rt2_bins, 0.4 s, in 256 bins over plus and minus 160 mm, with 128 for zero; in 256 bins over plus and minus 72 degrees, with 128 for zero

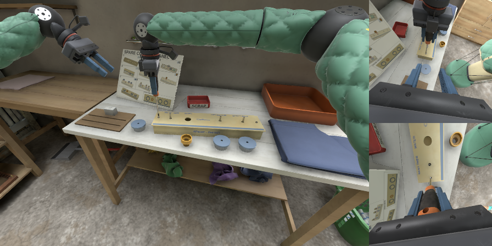R 712 175 193, 0 0 -100, -99 -14 0, 33. L 687 341 272, 0 -71 -71, -100 -1 0, 44. Base. Camera 149 12 439, 81 6 -59, 8 -100 0

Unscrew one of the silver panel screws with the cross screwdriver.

0 129 127 128 128 128 43 255 128 128 128 128 128 128 152 128 128 128
